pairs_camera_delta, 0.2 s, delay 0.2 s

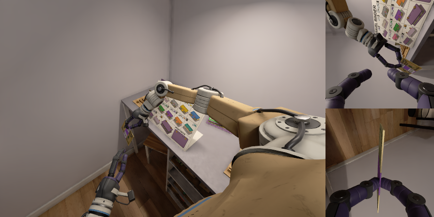R -188 106 688, -64 65 41, -69 -25 -68, 0, tips 0 -6 144, 0 5 145. L -151 180 473, 15 -63 77, 0 77 63, 24, tips 0 20 146, 0 -20 147. Base. Head -40 39. Camera 668, 0 -77 -63

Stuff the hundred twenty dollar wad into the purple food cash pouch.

R: position x=-19 y=+4 z=+17 rotation rx=+11.9 ry=+6.9 rz=+7.8 grip=+1 thumb thumb_x=+0 thumb_y=+28 thumb_z=-19 index index_x=+0 index_y=-41 index_z=-33 | L: position x=+9 y=-27 z=+32 grip=-1 thumb thumb_x=+0 thumb_y=+1 thumb_z=+0 index index_x=+0 index_y=-1 index_z=-1 | base forward=+0 left=+0 turn_left=+0.0 | head pan=+0.1 tilt=+0.0
